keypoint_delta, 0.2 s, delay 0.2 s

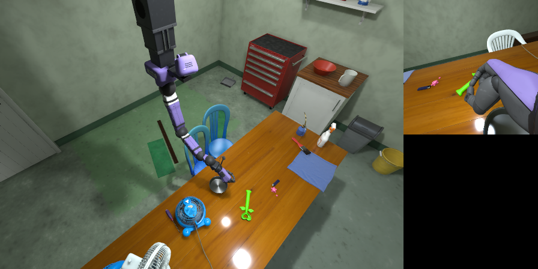R 240 1307 688, 73 66 17, 25 -3 -97, 0, tips 18 40 104, 20 53 103, 6 34 78, -8 29 71, -17 31 63. Base. Camera 2238, 0 76 65, 100 0 0

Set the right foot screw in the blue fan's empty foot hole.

R510506510543447479534452469t500503499i500498499m500500500r500500499l501500501
